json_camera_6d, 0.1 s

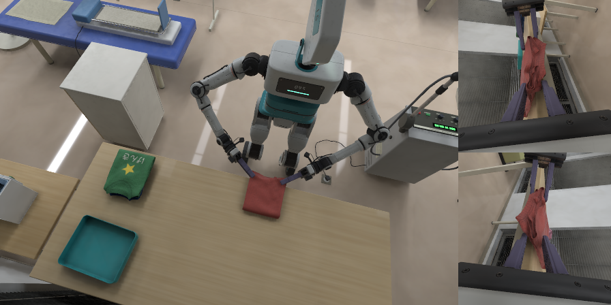R 125 125 1418, 61 77 -20, -4 -21 -98, 34. L 284 162 1404, -91 40 -5, 4 21 98, 34. Base. Camera 2100, 2 -46 -89
{"right": {"position": [0.125, 0.125, 1.418], "rotation": [0.789, -0.607, 0.097, -0.045, -0.214, -0.976], "gripper": 0.034}, "left": {"position": [0.284, 0.162, 1.404], "rotation": [-0.405, -0.889, 0.212, 0.044, 0.212, 0.976], "gripper": 0.034}, "base": [0.000, 0.000, 0.000]}

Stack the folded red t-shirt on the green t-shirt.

{"right": {"position": [0.125, 0.122, 1.417], "rotation": [0.789, -0.607, 0.097, -0.044, -0.214, -0.976], "gripper": 0.024}, "left": {"position": [0.284, 0.159, 1.404], "rotation": [-0.403, -0.890, 0.211, 0.036, 0.215, 0.976], "gripper": 0.024}, "base": [0.000, 0.000, 0.000]}
